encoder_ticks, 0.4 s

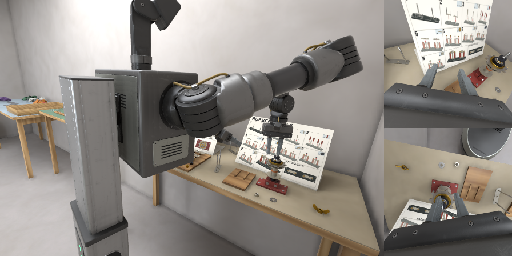R joints 115 29 -119 103 -70 17 124, 532 -241 188, 0 -1 -100, -61 79 -1, 29. L joints 41 13 -50 115 -39 -71 -105, 573 -23 161, 76 -42 -49, -48 -88 0, 50. Torso joints 774. Base. Camera -235 -571 488, 64 72 -27, 76 -65 5
3352,2378,694,3215,1254,2241,3455,29,2518,2196,1483,3354,1603,1235,851,50,774,0,0,2048

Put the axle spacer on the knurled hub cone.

3230,2419,689,3370,1300,2062,3587,29,2519,2196,1481,3352,1604,1235,850,50,774,0,0,2048
